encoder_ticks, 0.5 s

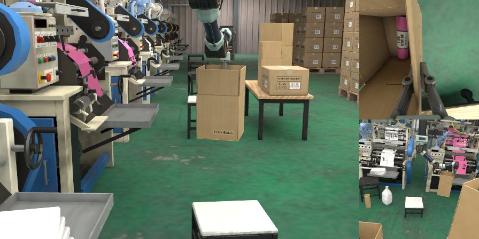R joints 21 46 63 0 -111 -89, 535 -204 767, -3 1 -100, 92 -38 -3, 4. Torso joints 111. Base. Camera -1758 289 1017, 97 -10 -20, -11 -99 0
2286,2573,2769,2048,784,1040,4,111,0,0,2048

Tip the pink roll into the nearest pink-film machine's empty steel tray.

2287,2583,2753,2050,779,1040,0,111,160,15,2075
